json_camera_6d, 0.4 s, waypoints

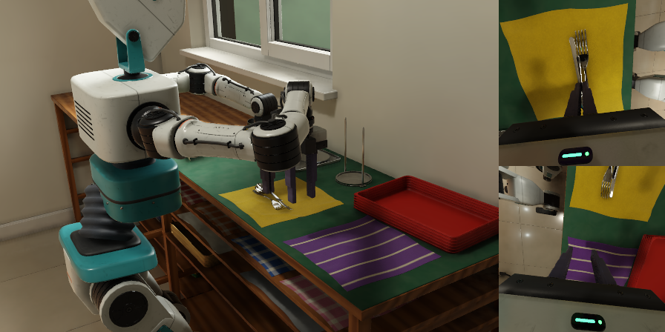R 131 73 1428, 5 93 35, 87 -22 44, 46. L 57 67 1710, 6 93 35, -87 22 -44, 5. Base. Camera 702, -5 -93 -35
{"right": {"position": [0.131, 0.073, 1.428], "rotation": [-0.486, -0.285, 0.826, 0.872, -0.217, 0.438], "gripper": 0.046}, "left": {"position": [0.057, 0.067, 1.710], "rotation": [0.485, 0.285, -0.827, -0.873, 0.219, -0.436], "gripper": 0.005}, "base": [0.000, 0.000, 0.000]}

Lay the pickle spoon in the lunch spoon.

{"right": {"position": [0.131, 0.072, 1.428], "rotation": [-0.486, -0.285, 0.826, 0.872, -0.217, 0.438], "gripper": 0.046}, "left": {"position": [0.057, 0.067, 1.710], "rotation": [0.485, 0.285, -0.827, -0.873, 0.219, -0.436], "gripper": 0.024}, "base": [0.000, 0.000, 0.000]}
